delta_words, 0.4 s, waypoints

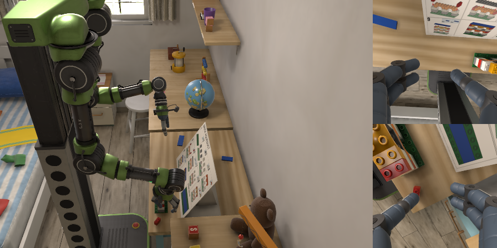R -62 1197 954, 12 99 12, 96 -8 -28, 45, tips 0 -32 146, 12 30 146, -12 30 147. L -85 1050 1332, 12 99 2, 5 1 -100, 45, tips 0 32 145, 12 -30 146, -12 -30 147. Base. Camera 1305, 1 61 80, 100 -2 0

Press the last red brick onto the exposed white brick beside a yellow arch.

R left 25 down 28 near 10 tipnear 5 ccw 33 close 1t500500500i500500501m500500500 L right 1 tipaway 0t500500500i500500500m500500500 B500500500
